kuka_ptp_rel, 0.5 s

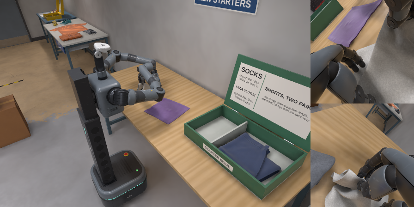R joints 72 16 -61 94 77 -65 -6, 460 224 110, -1 1 -100, -3 100 1, 0, tips 17 44 120, 25 60 124, 6 58 124, -13 53 121. L joints 83 63 -93 80 140 -63 -84, 586 206 29, 0 0 -100, 18 98 0, 64, tips 17 -7 124, 27 -87 125, 6 -87 125, -16 -87 121. Torso joints 569. Base. Camera -310 -1376 1076, 40 72 -56, 85 -52 -6

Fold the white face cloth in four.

R: PTP_REL {A1 0.43, A2 0.30, A3 -0.49, A4 0.03, A5 0.45, A6 0.53, A7 0.09}
L: PTP_REL {A1 -0.24, A2 -0.42, A3 -0.37, A4 -0.47, A5 0.18, A6 0.31, A7 -0.51}
L: GRIP(64.4)
